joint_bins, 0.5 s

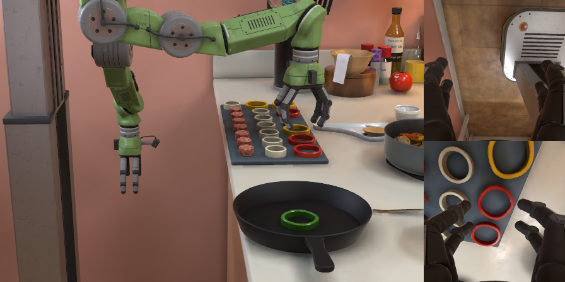R joints -11 -2 67 37 45 -127 39, 542 -110 983, 0 0 -100, 96 29 0, 65, tips 19 -40 147, 18 41 147, -18 40 147, -18 -40 147. L joints 86 -50 34 71 17 -64 21, 86 284 678, 0 0 -100, 0 -100 0, 126, tips 18 74 147, 18 -74 147, -18 -74 147, -18 74 147. Torso joints 828. Base. Camera 259 -1703 1455, 4 95 -31, 100 -4 0

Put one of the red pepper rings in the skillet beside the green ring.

125 130 123 127 124 134 128 132 128 128 128 128 128 128 128 128 128 128 128 128 128 128 128 128 128 128 128 255 128 128 128 128 128 128 128 128 128 128 128 128 128 128 128 128
